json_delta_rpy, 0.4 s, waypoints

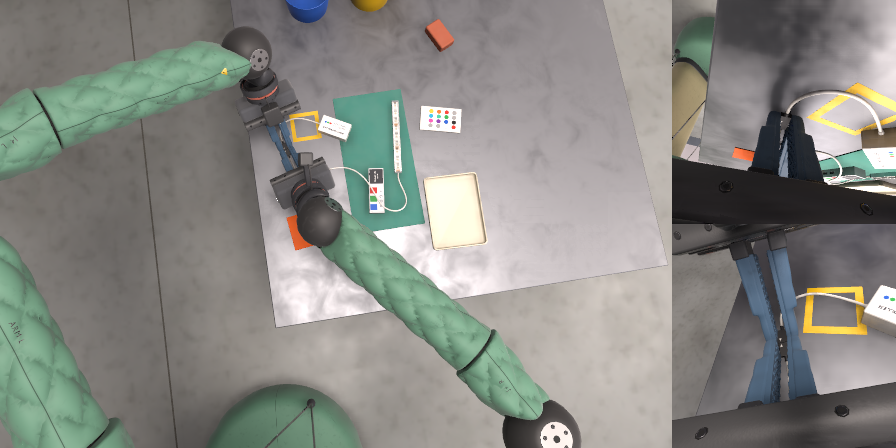R 652 558 17, 28 77 -58, 94 -34 0, 9. L 662 585 18, -20 -53 -82, 94 -35 0, 9. Camera 517 290 1036, 10 10 -99, 71 -70 0

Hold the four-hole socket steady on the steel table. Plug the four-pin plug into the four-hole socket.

{"right": {"position": {"x": -0.2, "y": 0.4, "z": -2.1}, "rotation": {"roll": 0.0, "pitch": -0.1, "yaw": -0.2}, "grip": 0.00}, "left": {"position": {"x": -0.2, "y": -0.3, "z": -1.6}, "rotation": {"roll": 0.0, "pitch": 0.1, "yaw": -0.1}, "grip": 0.00}}
